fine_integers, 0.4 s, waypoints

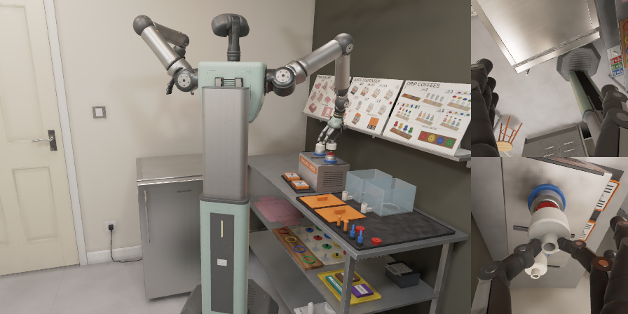R 458 -513 302, 17 13 -98, -60 80 0, 15, tips 0 -18 144, 23 78 145, 0 16 146, -23 78 145. L 392 400 564, 0 0 -100, 0 -100 0, 126, tips 0 76 145, 23 -74 147, 0 -74 147, -23 -74 147. Base. Camera -1515 -336 728, 94 19 -27, 20 -98 1
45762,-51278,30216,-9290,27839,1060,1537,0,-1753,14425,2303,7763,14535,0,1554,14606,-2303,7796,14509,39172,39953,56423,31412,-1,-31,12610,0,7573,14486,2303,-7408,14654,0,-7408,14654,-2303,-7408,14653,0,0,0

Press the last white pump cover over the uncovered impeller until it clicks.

45966,-51443,29369,-9316,27905,983,61,0,-301,13835,2303,7733,14548,0,-699,13581,-2303,7855,14467,39189,39954,56412,31415,0,-26,12610,0,7574,14486,2303,-7410,14652,0,-7410,14652,-2303,-7410,14652,1,-2,2
